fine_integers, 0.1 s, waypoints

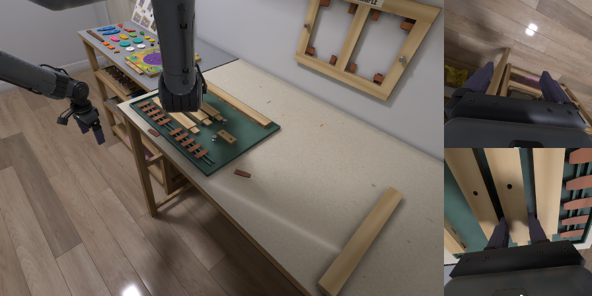R 328 53 831, 0 0 -100, -98 20 0, 39. L 61 269 694, 0 0 -100, 0 100 0, 94. Base. Camera -285 -567 1395, 61 38 -69, 58 -81 6
32788,5337,83125,-19866,24327,2,3903,6063,26934,69408,-3,31415,0,9400,0,0,0

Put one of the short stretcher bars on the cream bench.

33164,4631,85725,-19743,24464,-23,2772,6116,26909,69362,-2,31415,0,9400,-9,-33,-3
